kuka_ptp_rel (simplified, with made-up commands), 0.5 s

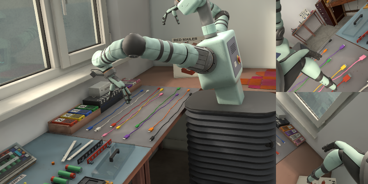R joints 95 112 -38 108 142 -111 65, 424 -390 398, 0 0 -100, 100 0 0, 81, tips 13 -10 103, 18 89 104, 3 90 105. L joints 117 82 -111 100 -98 121 -7, 437 354 128, 10 6 -99, 100 1 10, 81, tips 13 10 103, 18 -89 104, 3 -90 105. Torso joints 158. Base. Camera -239 1489 573, 43 -85 -30, -90 -42 -8

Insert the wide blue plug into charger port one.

R: PTP_REL {A1 0.20, A2 -0.12, A3 0.19, A4 -0.16, A5 0.22, A6 -0.48, A7 0.26}
L: PTP_REL {A1 -0.98, A2 1.44, A3 -0.89, A4 0.54, A5 -8.04, A6 8.08, A7 -4.21}
SET_torso({t1 -1.0})
